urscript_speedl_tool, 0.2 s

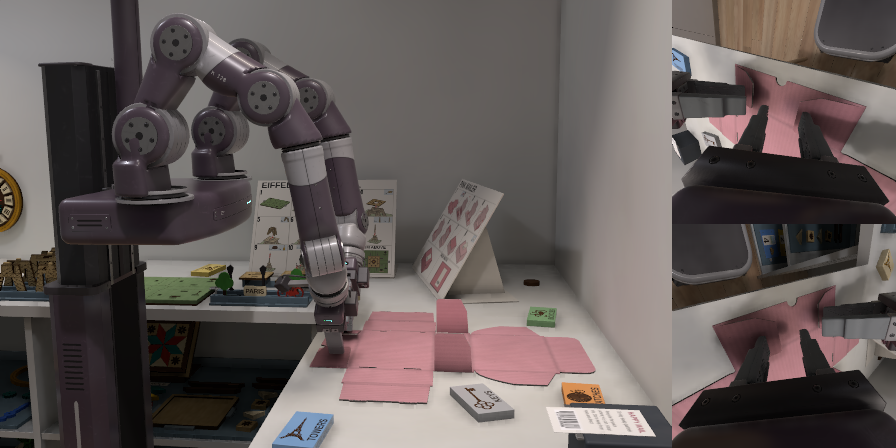R -5 407 1314, 10 81 58, 11 -58 80, 44. L 8 406 1409, -9 82 -56, 13 57 81, 43. Base. Camera 1208, 0 15 99, 100 2 0

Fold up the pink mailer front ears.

speedl(in_tool([-0.002, 0.017, -0.134, 0.32, 0.02, 0.00]), a=5) # right
rq_move(136) # right
speedl(in_tool([-0.007, -0.014, -0.140, -0.33, 0.02, 0.00]), a=5) # left
rq_move(137) # left
set_base([0.000, 0.000, 0.00])
